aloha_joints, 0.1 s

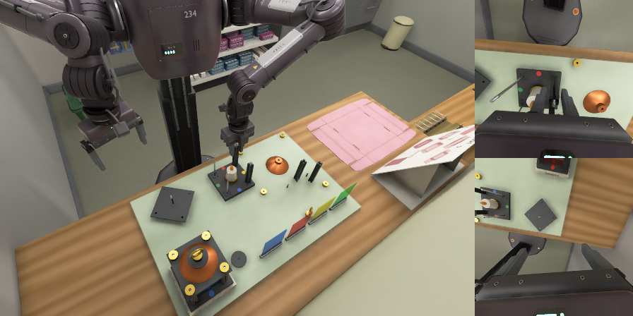R joints 146 51 -136 124 -74 27 129, 403 -248 322, 0 0 -100, 41 -91 0, 110. L joints 104 27 -126 121 -58 -4 7, 356 102 122, 0 0 -100, -15 99 0, 28. Torso joints 821. Base. Camera 880 -174 818, -55 30 -78, 41 91 6
[1.813, 0.475, -2.192, 2.108, -1.021, -0.064, 0.123, 0.26, 2.555, 0.895, -2.370, 2.158, -1.290, 0.477, 2.245, 1.00, 0.821, 0.000, 0.000, 0.000]

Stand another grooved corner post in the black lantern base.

[1.917, 0.528, -2.121, 2.177, -1.098, 0.041, 0.151, 0.31, 2.556, 0.896, -2.370, 2.160, -1.291, 0.476, 2.246, 1.00, 0.821, 0.000, 0.000, 0.000]
